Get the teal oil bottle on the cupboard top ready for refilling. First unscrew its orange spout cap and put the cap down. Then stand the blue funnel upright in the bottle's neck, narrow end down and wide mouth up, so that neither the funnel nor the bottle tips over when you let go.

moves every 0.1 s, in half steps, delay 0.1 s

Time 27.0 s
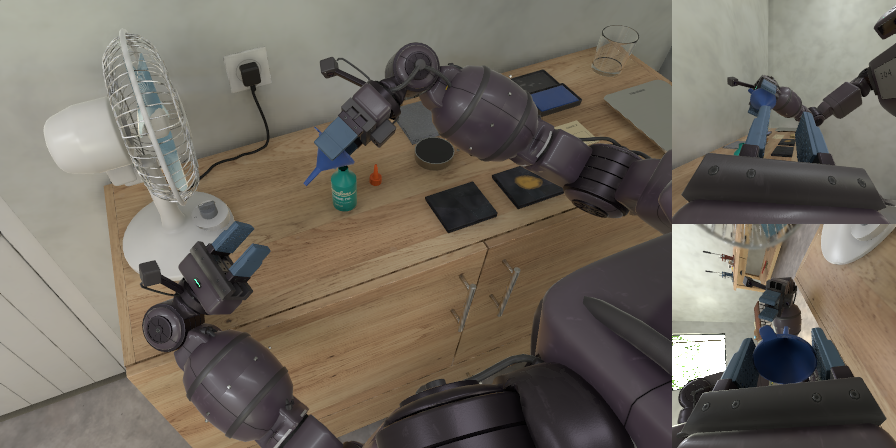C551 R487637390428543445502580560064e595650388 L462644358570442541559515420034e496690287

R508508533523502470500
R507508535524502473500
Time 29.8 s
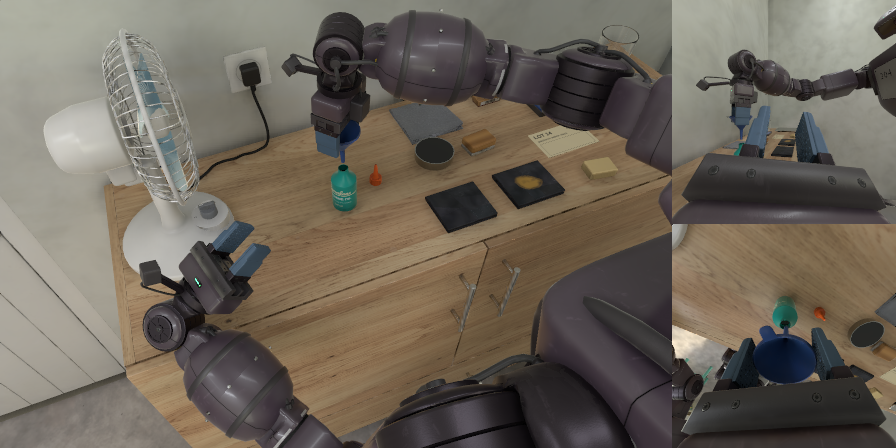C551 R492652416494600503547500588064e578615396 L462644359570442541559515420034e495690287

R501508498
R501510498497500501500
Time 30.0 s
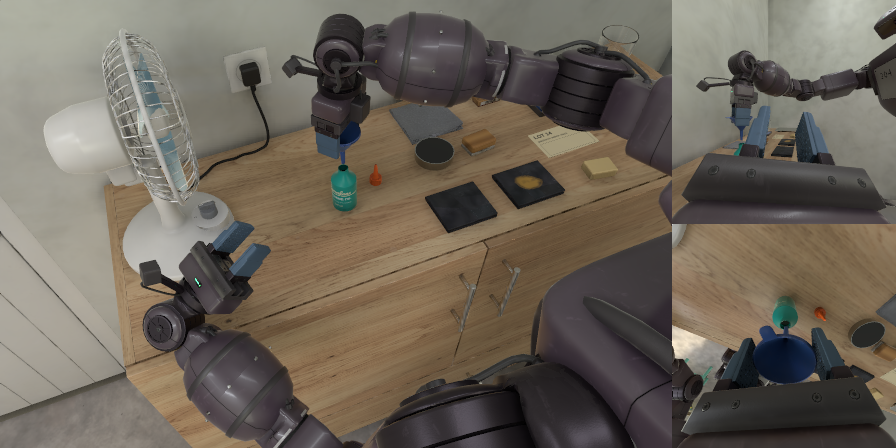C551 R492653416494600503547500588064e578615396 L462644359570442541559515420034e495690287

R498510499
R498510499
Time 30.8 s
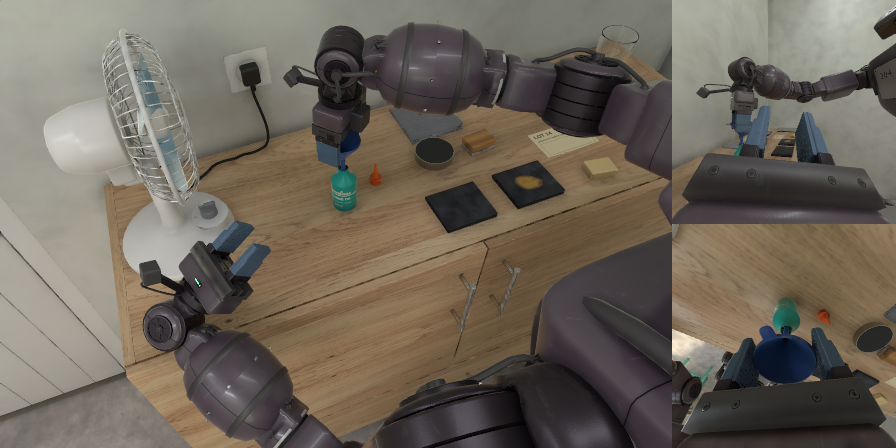C551 R492658416494600502547501588064e578617395 L462644358570442541559515420034e496690287

R500512500
R500510500
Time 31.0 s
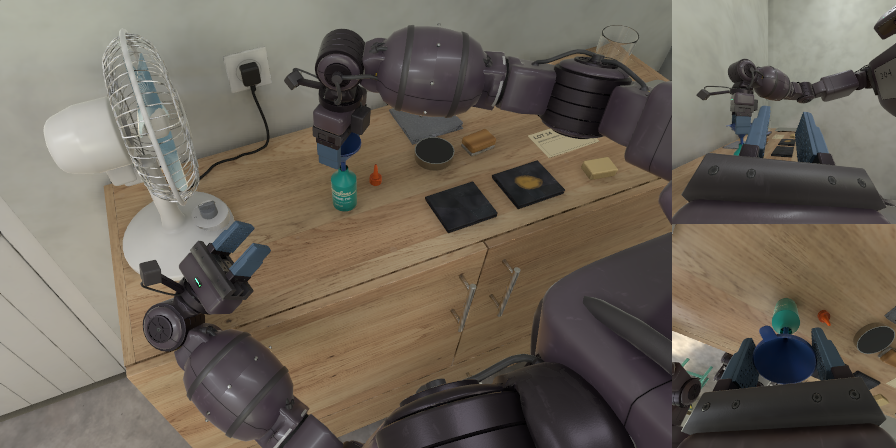C551 R492659416494600502547501588064e579618395 L462644359570442541559515420034e496690287

R500510500
R500512500
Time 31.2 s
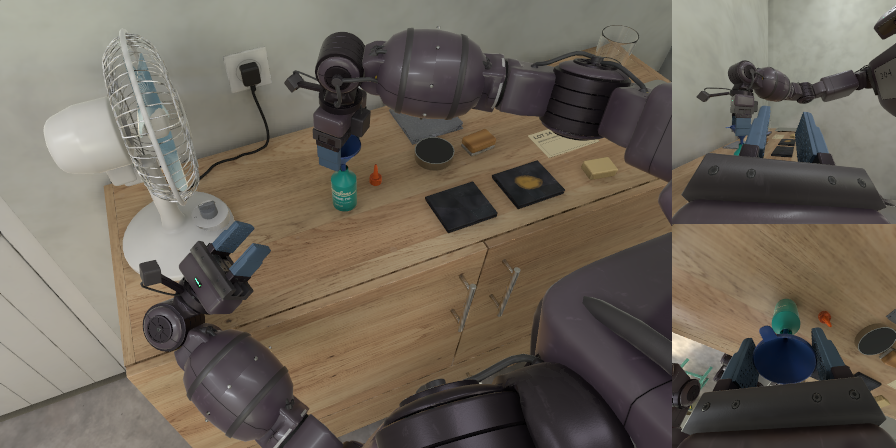C551 R492660416494600502547501588064e579618395 L462644359570442541559515420034e496690287

R500512500
R500510500
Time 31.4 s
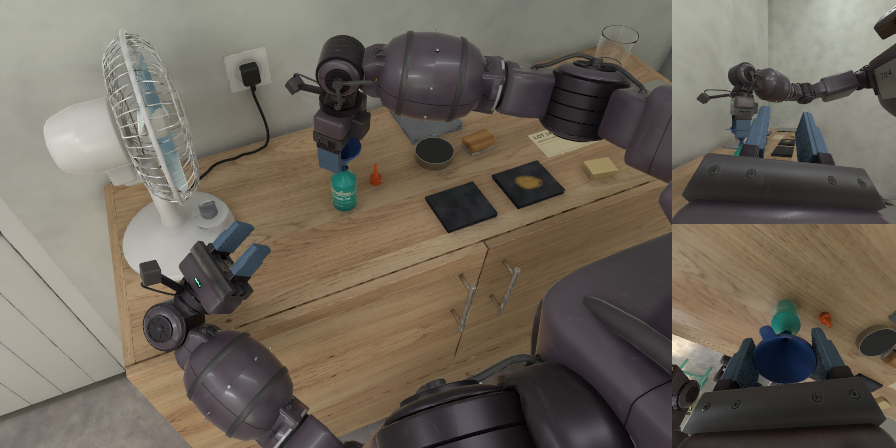C551 R492662416493600502547502588064e579619395 L462645359570442541559515420034e496690287

R500510500
R500508500
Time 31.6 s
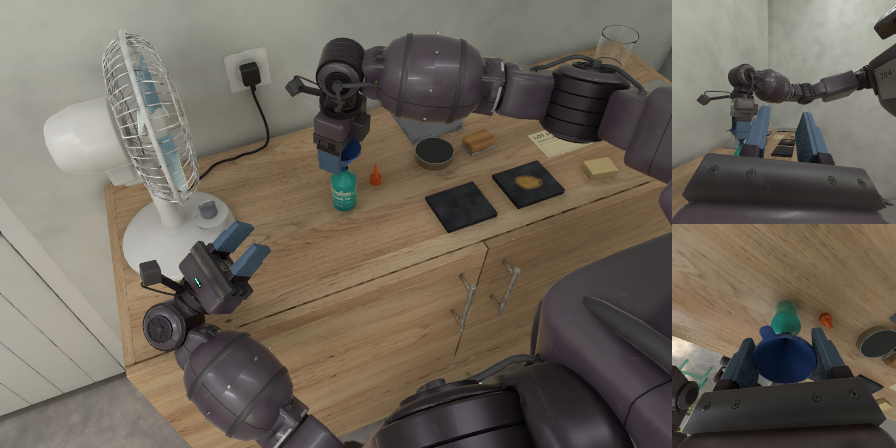C551 R492662416493600502547501588064e579620395 L462644359570442541559515420034e496690287

R500506500
R500506500
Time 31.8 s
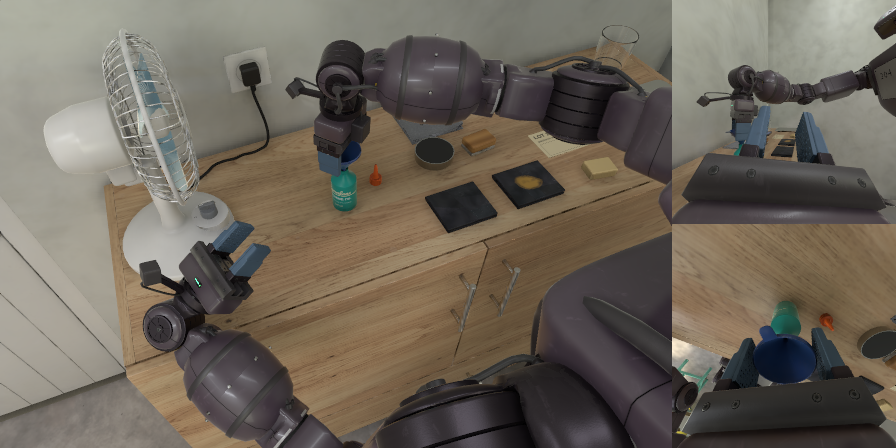C551 R492663416494600502547501588064e579620395 L462645359570442541559515420034e496690287

R498506499
R498506499
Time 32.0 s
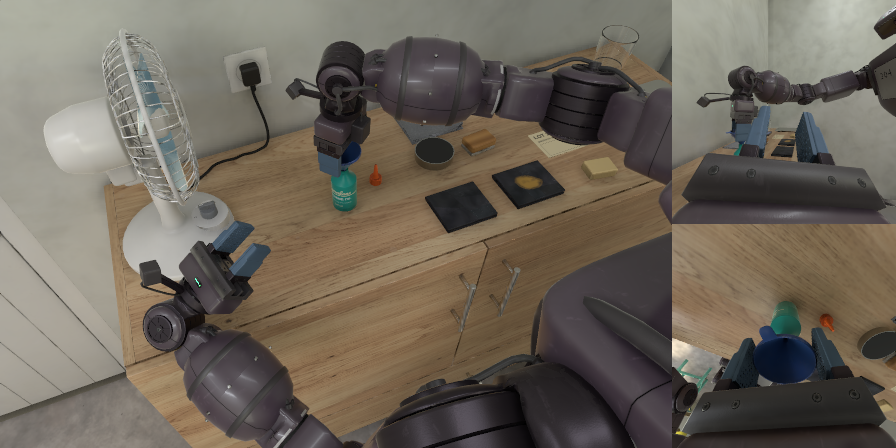C551 R492664416493600502547501588064e579620395 L462644358570442541559515420034e495690287

R500500500
hold
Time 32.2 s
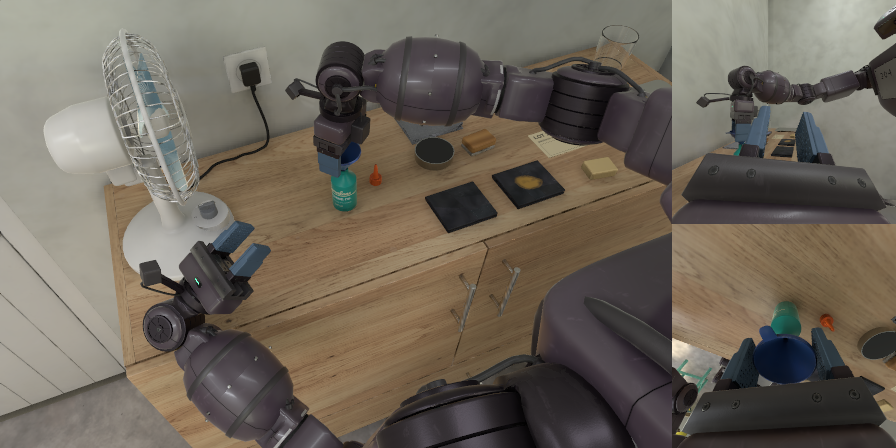C551 R492664416494600502547501588064e578620394 L462644358570442541559515420034e496690287

hold
hold
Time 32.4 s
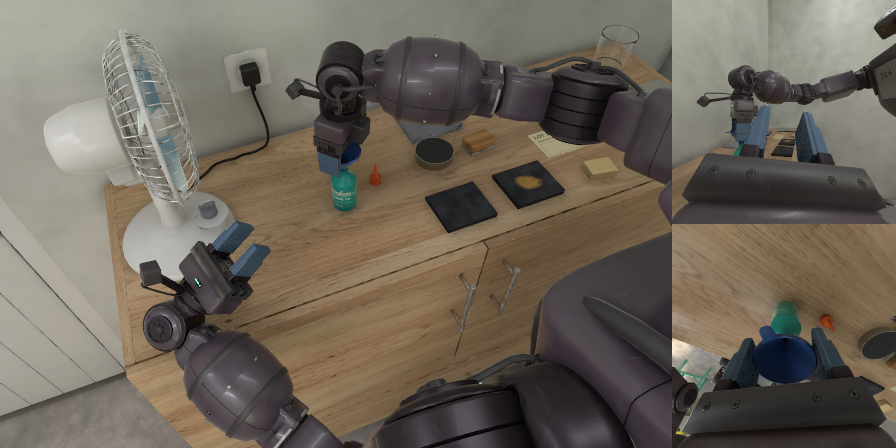C551 R492664416494600502547501588064e578620395 L462645359570442541559515420034e496690287

hold
hold
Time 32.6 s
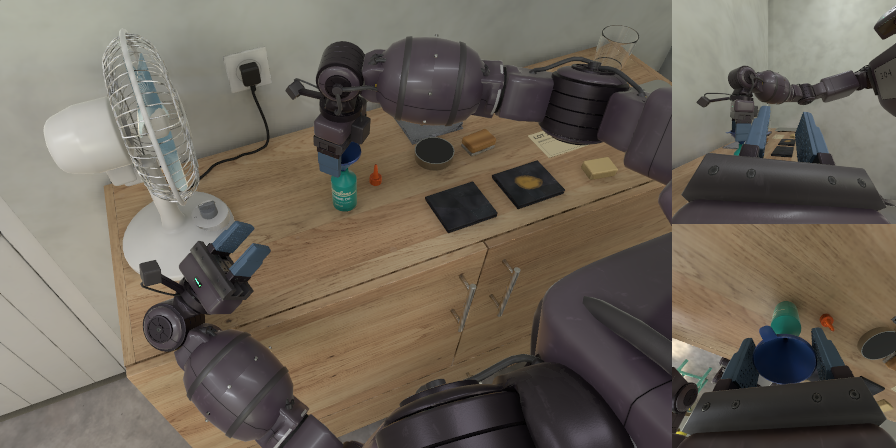C551 R492664416494600502547501588064e579620395 L462645359570442541559515420034e496690287

R500500500500500500525
hold
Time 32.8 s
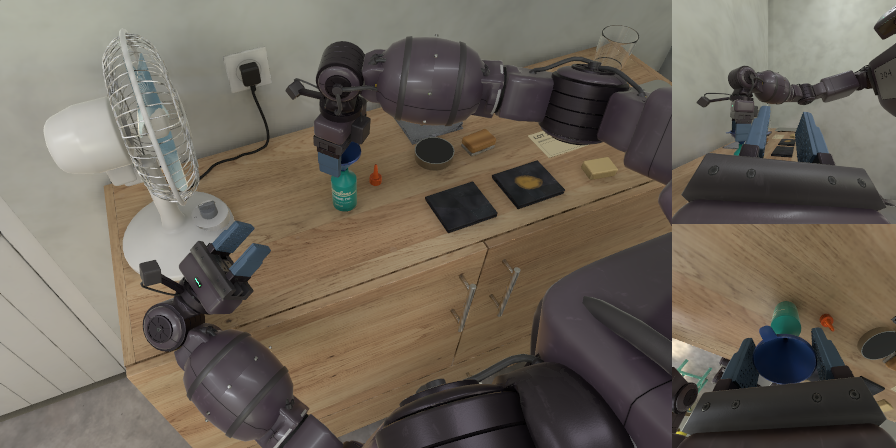C551 R492664416493600502547501588064e579620395 L462644359570442541559515420034e496690287

hold
hold
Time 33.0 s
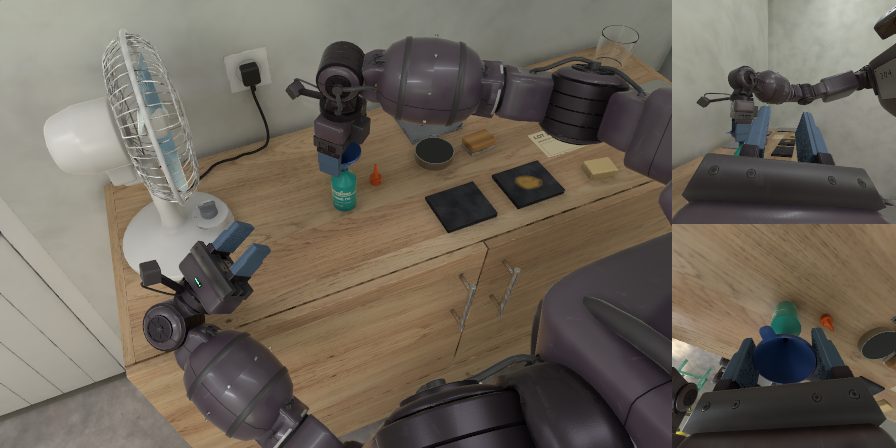C551 R492664416494600502547501588064e579620395 L462644359570442541559515420034e496690287

hold
hold
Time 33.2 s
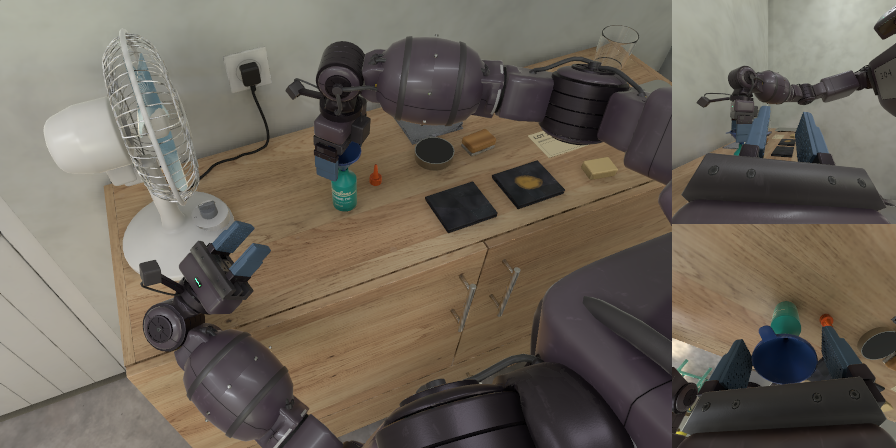C551 R492664416494600502547501588089e579620395 L462644359570442541559515420034e496690287

hold
R500492500
R500480500
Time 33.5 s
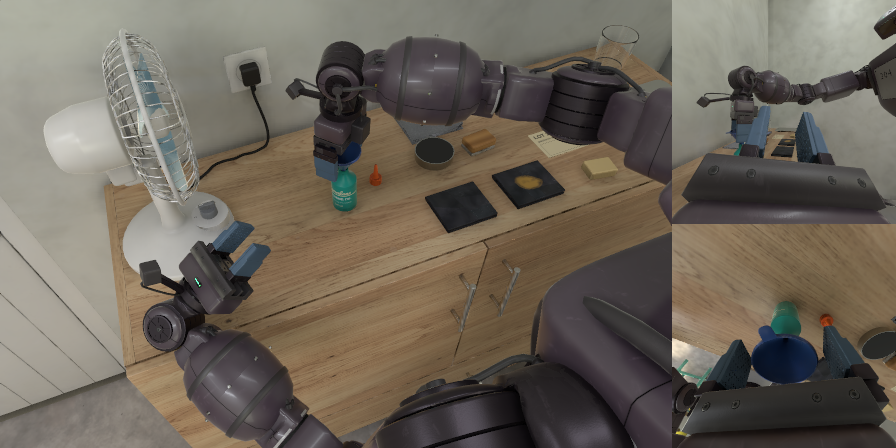C551 R492664416494600502547501588089e579620395 L462644359570442541559515420034e495690287

R501458498
R505440496
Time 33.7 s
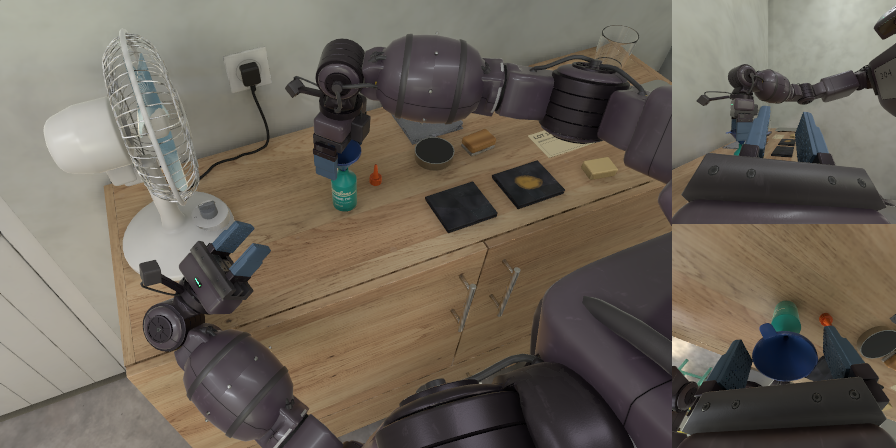C551 R492662416493600502547502588089e579619395 L462645359570442541559515420034e495690287

R510438495506502506500
R517450487510500514500
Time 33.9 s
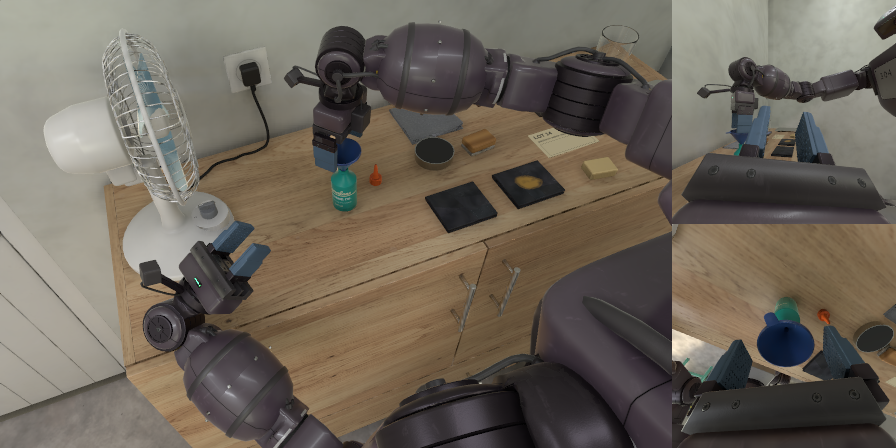C551 R492655416493600502547501588089e579616396 L462644359570442541559515420034e496690287

R525460482515500521500
R531464479518500525500
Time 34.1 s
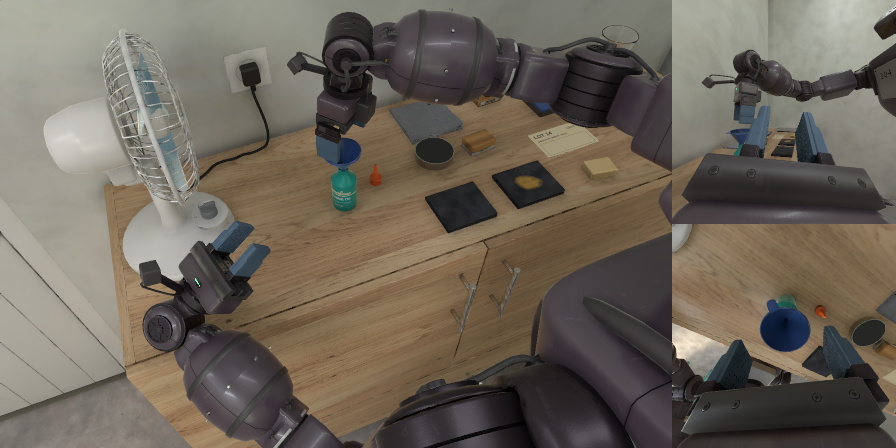C551 R494650414489599506547500588089e584615399 L462645358570442541559515420034e496690287

R534466476518500525500
R534466476518500525500
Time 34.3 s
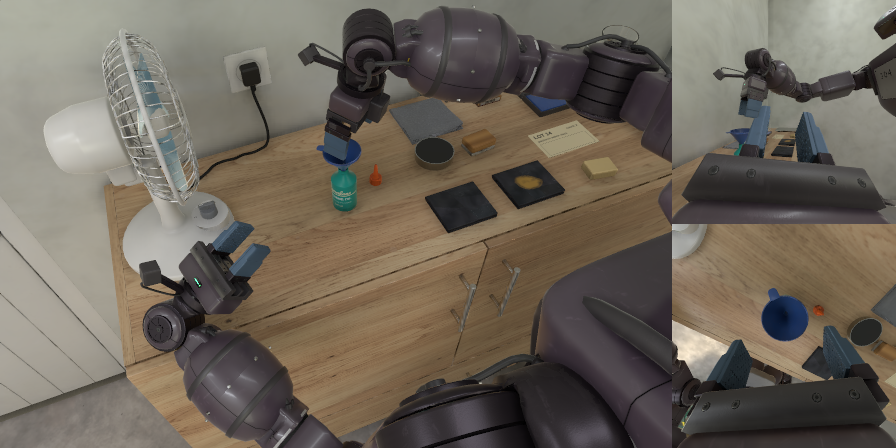C551 R497646412480597512547499588089e591617402 L462645358570442541559515420034e495690287

R526472481515500521500
R518480485510500514500
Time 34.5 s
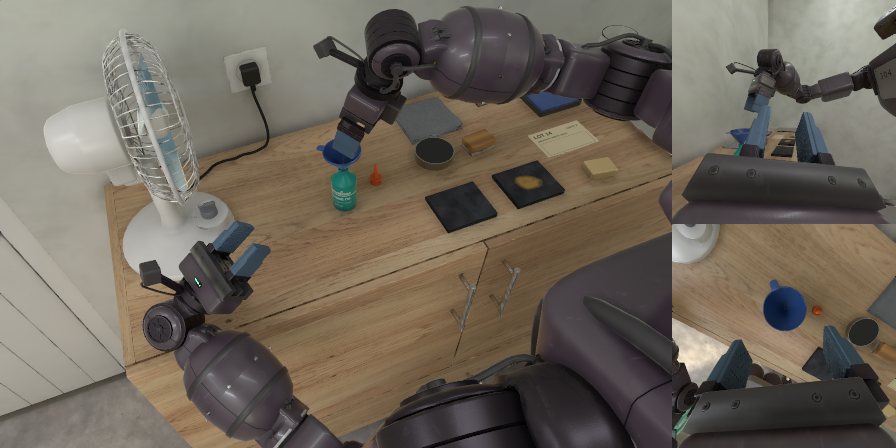C551 R501642409471594519547497588089e598618404 L462645358570442541559515420034e495690287

R510490492505500508500
R504496498
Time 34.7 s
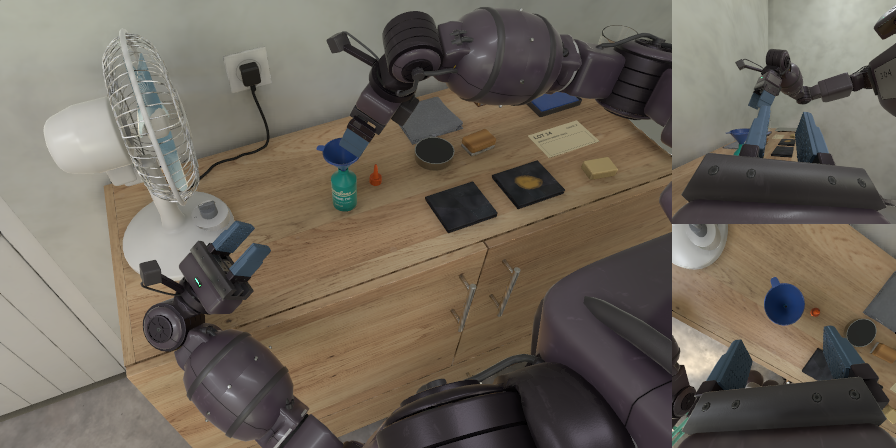C551 R503640408466591523548496588089e602618405 L462644359570442541559515420034e495690287

hold
hold
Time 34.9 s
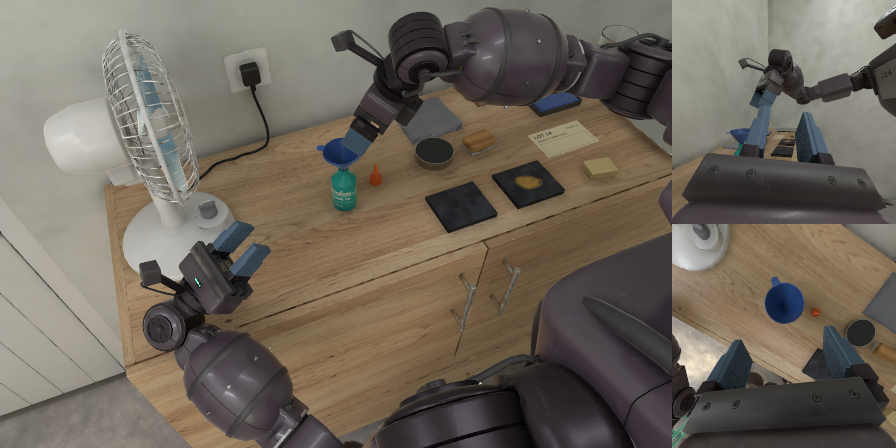C551 R504639407464590523548496588089e603619406 L462644359570442541559515420034e495690287

hold
hold
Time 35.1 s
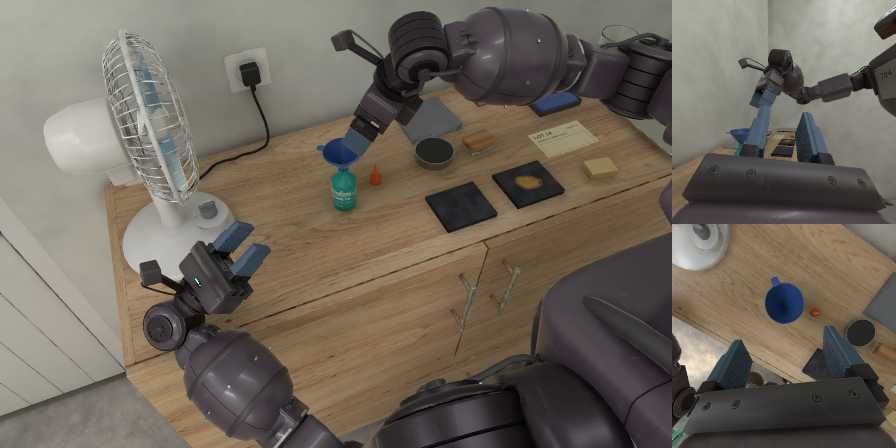C551 R504639407464591523548496588089e603619406 L462644359570442541559515420034e496690287

hold
hold
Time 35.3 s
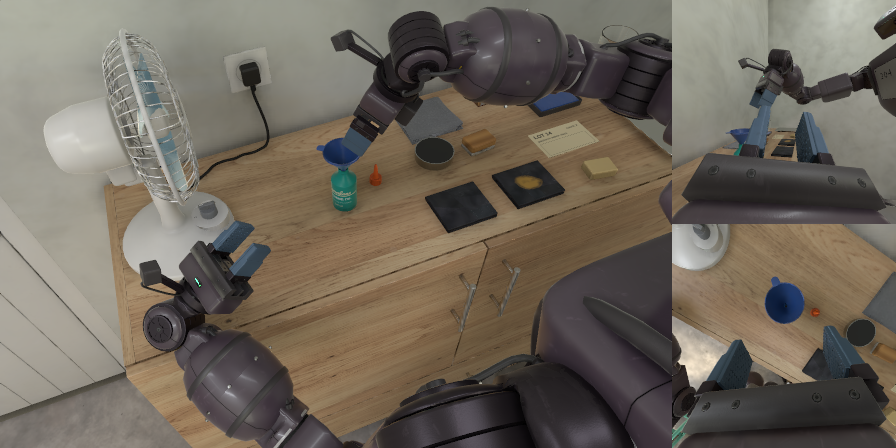C551 R504639407464591523548496588089e603619406 L462644359570442541559515420034e496690287

hold
hold
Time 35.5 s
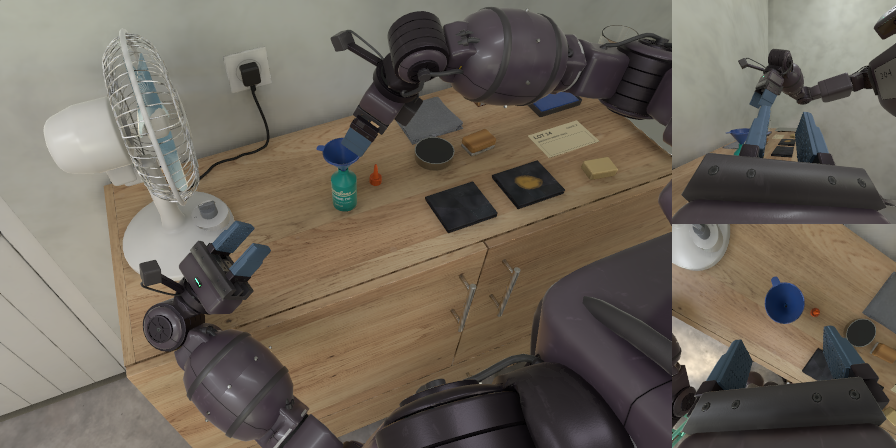C551 R504639407465591523548496588089e603619406 L462644359570442541559515420034e496690287

hold
hold
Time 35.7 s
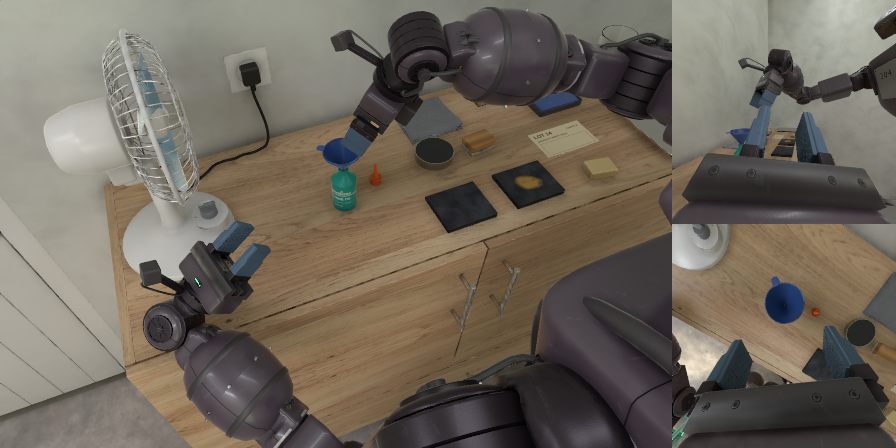C551 R504639407465591523548496588089e603619406 L462644359570442541559515420034e496690287

done
